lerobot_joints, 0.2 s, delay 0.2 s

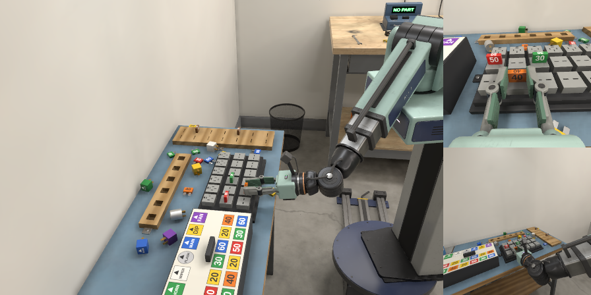R joints -42 60 34 31 -99 -56 -60, 604 250 885, 96 -23 -17, -24 -97 0, 28. Torso joints 700. Base. Camera 674 1113 1588, 0 -84 -54, -100 3 -6
{"j1.pos": -42.0, "j2.pos": 59.6, "j3.pos": 34.4, "j4.pos": 30.8, "j5.pos": -99.2, "j6.pos": -55.6, "j7.pos": -59.8, "grip.pos": 29, "t1.pos": 700.2, "forward.pos": 0.0, "left.pos": 0.0, "turn_left.pos": 0.0}

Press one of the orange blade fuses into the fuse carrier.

{"j1.pos": -42.1, "j2.pos": 60.8, "j3.pos": 31.5, "j4.pos": 27.9, "j5.pos": -98.0, "j6.pos": -55.6, "j7.pos": -61.3, "grip.pos": 45, "t1.pos": 700.9, "forward.pos": 0.1, "left.pos": 0.3, "turn_left.pos": 0.0}
